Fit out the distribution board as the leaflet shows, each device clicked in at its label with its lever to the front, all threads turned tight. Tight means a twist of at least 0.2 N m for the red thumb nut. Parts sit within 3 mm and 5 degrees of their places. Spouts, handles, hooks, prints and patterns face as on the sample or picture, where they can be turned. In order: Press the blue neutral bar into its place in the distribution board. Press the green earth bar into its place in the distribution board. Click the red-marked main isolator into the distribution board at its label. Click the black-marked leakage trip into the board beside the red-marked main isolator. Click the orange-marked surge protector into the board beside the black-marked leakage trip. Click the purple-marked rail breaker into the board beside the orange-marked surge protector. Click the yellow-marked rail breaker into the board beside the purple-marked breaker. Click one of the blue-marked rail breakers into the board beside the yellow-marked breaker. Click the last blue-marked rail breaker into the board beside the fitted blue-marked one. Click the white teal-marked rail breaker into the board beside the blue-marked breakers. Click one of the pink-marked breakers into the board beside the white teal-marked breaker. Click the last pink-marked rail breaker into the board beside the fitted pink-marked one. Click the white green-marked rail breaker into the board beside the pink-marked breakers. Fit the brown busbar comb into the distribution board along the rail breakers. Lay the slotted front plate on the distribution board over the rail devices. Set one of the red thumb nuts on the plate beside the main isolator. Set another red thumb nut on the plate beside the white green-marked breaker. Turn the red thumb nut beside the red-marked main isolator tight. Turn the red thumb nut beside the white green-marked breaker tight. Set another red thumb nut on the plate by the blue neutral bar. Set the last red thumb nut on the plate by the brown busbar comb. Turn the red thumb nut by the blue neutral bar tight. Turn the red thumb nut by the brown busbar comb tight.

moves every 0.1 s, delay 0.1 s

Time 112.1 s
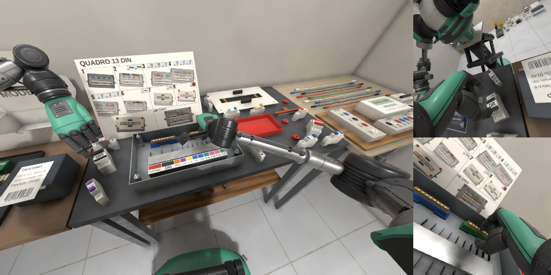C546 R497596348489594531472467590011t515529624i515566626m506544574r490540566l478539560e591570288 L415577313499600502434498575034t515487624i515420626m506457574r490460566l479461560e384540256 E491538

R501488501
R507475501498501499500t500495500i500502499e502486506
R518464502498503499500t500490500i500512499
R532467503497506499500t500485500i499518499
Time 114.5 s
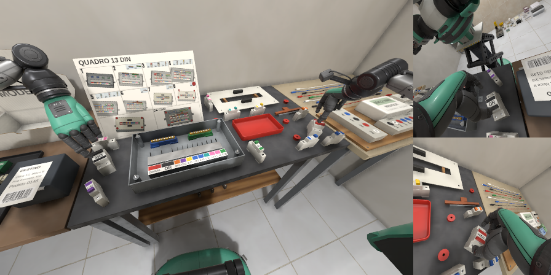C546 R616580362499600500540500592035t515513624i515580625m506544574r490540566l478539560e626536255 L415577313499600501434498575034t515487624i515420626m506457574r490460566l479461560e384539255 E491538

hold
R501499500
hold
hold
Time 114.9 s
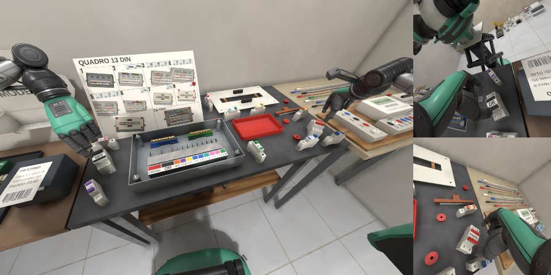C546 R621580362499600499543501590035t515513624i515580625m506544574r490540566l478539560e626537256 L415577313499600501434498575034t515487624i515420626m506457574r490460566l479461560e384539255 E491538

hold
R500507500
R500514500
R500519500501501500500
R500521500
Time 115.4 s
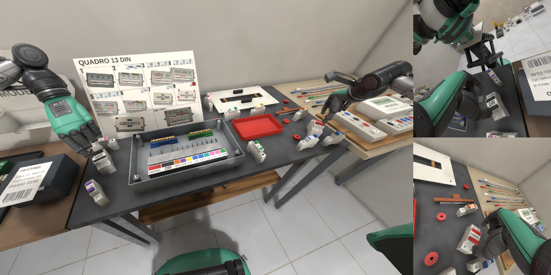C546 R621583362499600499543501590035t515513624i515580625m506544574r490540566l478539560e626537256 L415577313499600501434498575034t515487624i515420626m506457574r490460566l479461560e384539255 E491538

R500518499
R500515499t500504500i500497500
R500508500t500509500i500491500
Rt500513500i500488500
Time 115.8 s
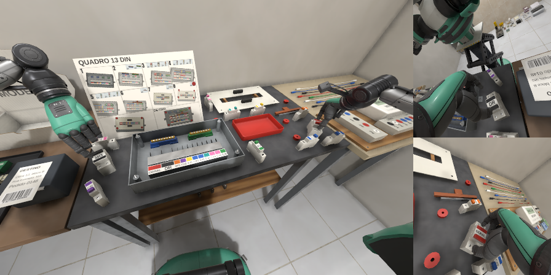C546 R621592362499600500544500590032t515514624i515579625m506544574r490540566l478539560e625538256 L415577313499600501434498575034t515487624i515420626m506457574r490460566l479461560e384539255 E491538

Rt500508500i500492500
Rt500503499i501495499m500500499l501500499
Rt501511498i502487497m500500497r500500497l501500497
Rt502519495i503480494
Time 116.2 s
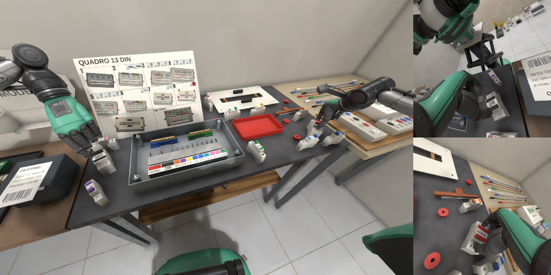C546 R621592362499600500544500590024t515519624i515574626m506543574r490540566l479539559e626538256 L415577313499600501434498575034t515487624i515420626m506457574r490460566l479461560e384539255 E491538

Rt502520495m500500497r500500497
Rt502523495i503479495m500500497r500500497l501500498
Ri502479495m500500497l501500498
Rm500500497r500500497l500500498
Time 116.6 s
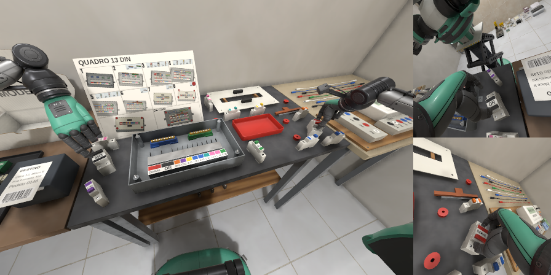C546 R621592362499600500544500590023t515520624i516573625m506544570r490540562l479539556e625538256 L415577313499600501434498575034t515487624i515420626m506457574r490460566l479461560e384539255 E491538

Rm500500497r500500497l500500498
hold
R500498499t501521495m500500497r500501498l500501498
R499489499
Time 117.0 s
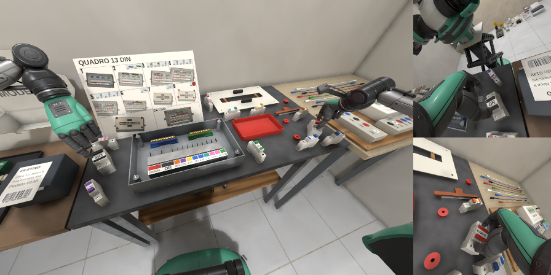C546 R621592362499600500544500590022t515521624i514573625m506544566r491540559l479539554e625538256 L415577313499600501434498575034t515487624i515420626m506457574r490460566l479461560e384539255 E491538

R497477499
R489462497500499500500m500501498r499501498l500501498
R478454495500497500500
R463460491500495500500
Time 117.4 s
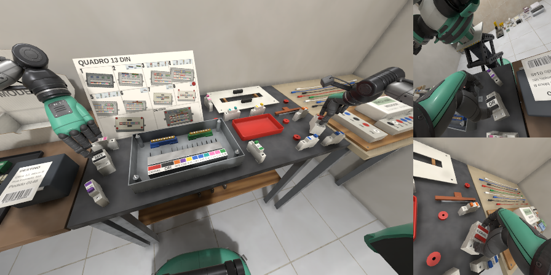C546 R619583362499600500543500590023t515521624i514573625m506544564r490541557l479541552e626537255 L415577313499600501434498575034t515487624i515420626m506457574r490460566l479461560e384539255 E491538

R450474487500493500500r500502499
R443487486500492500500
R440496485499492500500
R439499485499492501500e496505512
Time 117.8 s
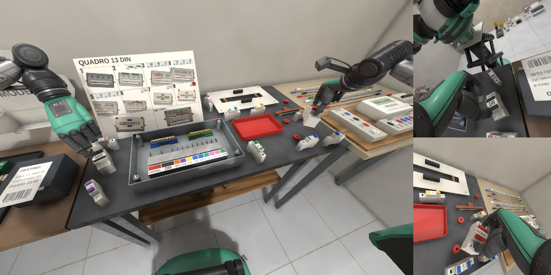C546 R600571357500600501535500594023t515521624i514573625m506545563r490543556l478541551e626536256 L415577313499600501434498575034t515487624i515420626m506457574r490460566l479461560e384539255 E491538

R439499485500492501500e494507515
R439499485500492501500
R439501485499492500500
R439499486500492500500
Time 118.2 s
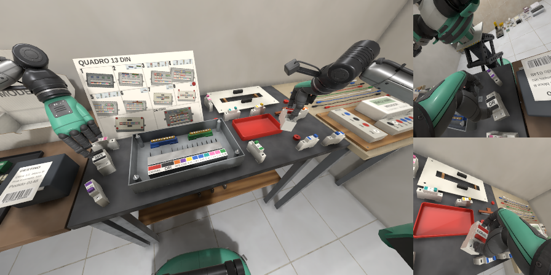C546 R573571350499600500524500597023t515521624i514573625m506545563r490543556l478541551e623540262 L415577313499600501434498575034t515487624i515420626m506457574r490460566l479461560e384539255 E491538

R439500485500492500500
R440500485500492501500
R440499485500492501500
R440499485500492500500e468513534
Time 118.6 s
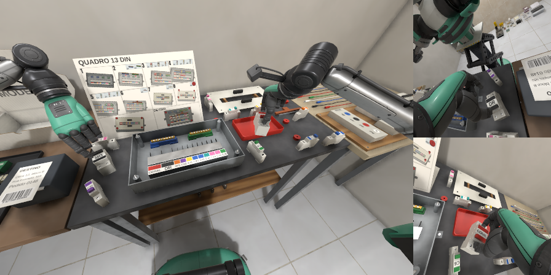C546 R544571343499600500511500599023t515521624i514573625m506545563r490543556l478541551e611550279 L415577313499600501434498575034t515487624i515420626m506457574r490460566l479461560e384539255 E491538

R440499485499492500500e464510533
R439499485499492500500e460509532
R439500485500492500500e457508530
R440500485500492501500e455506527
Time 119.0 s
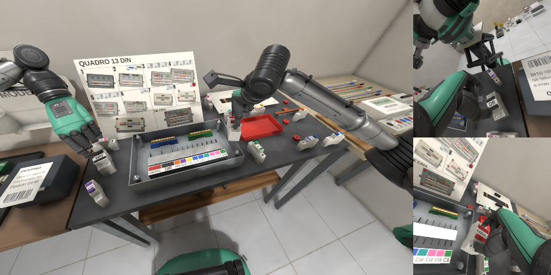C546 R521571338499600500500500600023t515521624i514573625m506545563r490543556l478541551e599553290 L415578313499600501434498575034t515487624i515420626m506457574r490460566l479461560e384540255 E491538

R440499485500492501500e453504524
R440499484500492500500e451502520
R440499484500491500500e450500516
R440499485501492501500e450497512
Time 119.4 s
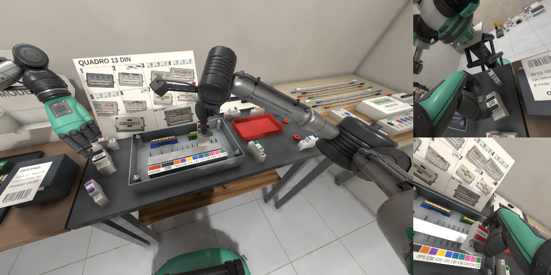C546 R492571330500600499487501599023t515521624i514573625m506545563r490543556l478541551e573555302 L415577313499600501434498575034t515487624i515420626m506457574r490460566l479461560e384539255 E491538

R440500485501492501500e450496509
R442499485500492501500e452493506
R447499486500493500500e459483505
R459499490500495501500e471477504
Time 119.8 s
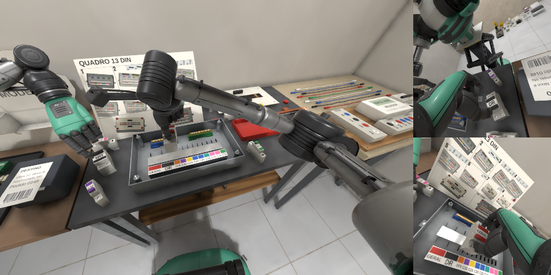C546 R470571324499600499476500597023t515521624i514573625m506545563r490543556l478541551e557553305 L415578313499600501434498575034t515487624i515420626m506457574r490460566l479461560e384540255 E491538

R473499493500496501500e483480503
R488499497e493489502
hold
hold
